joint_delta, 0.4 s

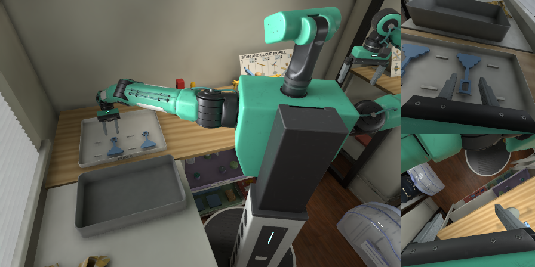R joints 132 71 -77 137 -39 112 -102, 260 -296 468, 0 -1 -100, 0 100 -1, 110. L joints 74 66 -125 33 115 -113 -18, 303 775 65, -77 -33 -55, -40 92 0, 46. Torso joints 641. Base. Camera -594 240 890, 75 5 -66, 9 -100 2

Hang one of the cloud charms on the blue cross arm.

L451478514466519516486500 B500500500
